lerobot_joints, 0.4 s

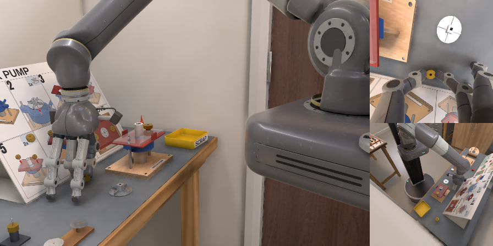R joints 12 54 45 100 -66 57 -82, 580 205 844, 0 -1 -100, -57 82 -1, 18, tips 0 -24 176, 30 99 175, 0 18 178, -30 95 176. Torso joints 769. Base. Camera -167 600 1192, 69 -67 -27, -70 -71 -1
{"j1.pos": 11.8, "j2.pos": 53.6, "j3.pos": 45.5, "j4.pos": 100.4, "j5.pos": -65.6, "j6.pos": 57.1, "j7.pos": -82.2, "grip.pos": 12, "thumb_x.pos": 0.0, "thumb_y.pos": -23.7, "thumb_z.pos": 175.6, "index_x.pos": 30.3, "index_y.pos": 99.2, "index_z.pos": 174.9, "middle_x.pos": 0.0, "middle_y.pos": 18.1, "middle_z.pos": 177.7, "ring_x.pos": -30.3, "ring_y.pos": 94.9, "ring_z.pos": 175.9, "t1.pos": 769.3, "forward.pos": 0.0, "left.pos": 0.0, "turn_left.pos": 0.0}

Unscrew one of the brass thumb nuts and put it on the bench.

{"j1.pos": 11.8, "j2.pos": 53.6, "j3.pos": 45.3, "j4.pos": 100.5, "j5.pos": -65.7, "j6.pos": 56.7, "j7.pos": -81.7, "grip.pos": 13, "thumb_x.pos": 0.0, "thumb_y.pos": -25.2, "thumb_z.pos": 175.6, "index_x.pos": 30.3, "index_y.pos": 99.3, "index_z.pos": 175.1, "middle_x.pos": 0.0, "middle_y.pos": 19.9, "middle_z.pos": 177.7, "ring_x.pos": -30.3, "ring_y.pos": 95.0, "ring_z.pos": 175.9, "t1.pos": 769.3, "forward.pos": 0.1, "left.pos": 0.0, "turn_left.pos": 0.0}
